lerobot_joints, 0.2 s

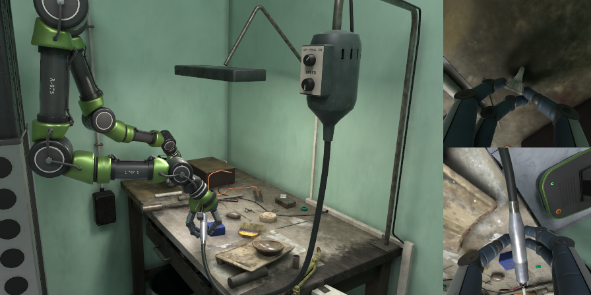R joints 4 -15 99 -3 -42 -157, 439 -222 89, 8 19 -98, -93 36 0, 18, tips 0 -17 144, 12 18 146, -12 18 146. L joints 22 9 64 -28 -40 -135, 512 431 31, 0 0 -100, 64 77 0, 7, tips 0 17 142, 12 -25 147, -12 11 138. Torso joints 762. Base. Camera 83 -1252 645, 36 90 -25, 93 -37 1
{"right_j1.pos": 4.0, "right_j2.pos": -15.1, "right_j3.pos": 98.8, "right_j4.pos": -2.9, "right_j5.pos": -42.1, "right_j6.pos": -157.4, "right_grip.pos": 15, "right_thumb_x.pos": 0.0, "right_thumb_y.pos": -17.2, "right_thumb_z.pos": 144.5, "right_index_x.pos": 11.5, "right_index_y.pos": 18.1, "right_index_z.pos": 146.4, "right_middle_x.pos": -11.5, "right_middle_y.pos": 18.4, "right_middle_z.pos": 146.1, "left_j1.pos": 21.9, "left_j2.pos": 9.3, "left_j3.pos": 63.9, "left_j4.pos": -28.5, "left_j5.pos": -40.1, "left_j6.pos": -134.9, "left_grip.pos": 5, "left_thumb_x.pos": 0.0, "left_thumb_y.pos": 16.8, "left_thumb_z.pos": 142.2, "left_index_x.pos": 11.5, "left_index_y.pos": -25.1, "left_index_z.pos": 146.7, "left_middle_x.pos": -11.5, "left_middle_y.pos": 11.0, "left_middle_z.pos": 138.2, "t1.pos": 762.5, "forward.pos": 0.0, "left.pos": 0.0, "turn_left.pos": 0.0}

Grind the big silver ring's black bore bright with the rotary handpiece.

{"right_j1.pos": 4.0, "right_j2.pos": -15.2, "right_j3.pos": 99.0, "right_j4.pos": -3.0, "right_j5.pos": -42.2, "right_j6.pos": -157.3, "right_grip.pos": 3, "right_thumb_x.pos": 0.0, "right_thumb_y.pos": 11.0, "right_thumb_z.pos": 130.3, "right_index_x.pos": 11.5, "right_index_y.pos": -8.6, "right_index_z.pos": 133.5, "right_middle_x.pos": -11.5, "right_middle_y.pos": -8.2, "right_middle_z.pos": 133.3, "left_j1.pos": 21.6, "left_j2.pos": 6.8, "left_j3.pos": 73.7, "left_j4.pos": -25.3, "left_j5.pos": -46.7, "left_j6.pos": -138.9, "left_grip.pos": 0, "left_thumb_x.pos": 0.0, "left_thumb_y.pos": -6.1, "left_thumb_z.pos": 130.8, "left_index_x.pos": 11.5, "left_index_y.pos": 7.3, "left_index_z.pos": 133.7, "left_middle_x.pos": -11.5, "left_middle_y.pos": 18.4, "left_middle_z.pos": 133.0, "t1.pos": 762.6, "forward.pos": 0.0, "left.pos": 0.1, "turn_left.pos": 0.0}
